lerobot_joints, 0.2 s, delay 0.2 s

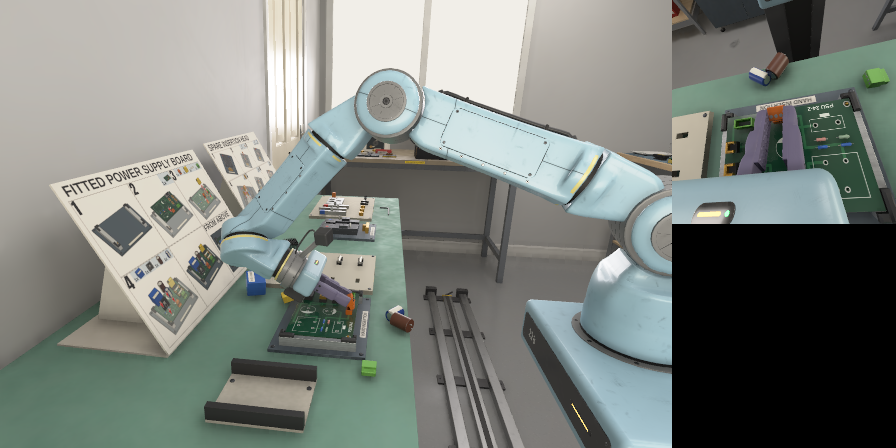R joints 14 65 13 78 -57 126 -40, 499 -66 50, -88 0 -48, 0 100 0, 15. Torso joints 583. Camera 433 579 383, 12 -95 -29, -99 -13 2
{"j1.pos": 13.7, "j2.pos": 64.8, "j3.pos": 13.3, "j4.pos": 77.9, "j5.pos": -57.2, "j6.pos": 125.5, "j7.pos": -39.8, "grip.pos": 21, "t1.pos": 583.4}

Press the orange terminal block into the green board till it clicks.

{"j1.pos": 13.7, "j2.pos": 65.2, "j3.pos": 13.1, "j4.pos": 77.4, "j5.pos": -57.4, "j6.pos": 125.8, "j7.pos": -40.3, "grip.pos": 0, "t1.pos": 583.5}
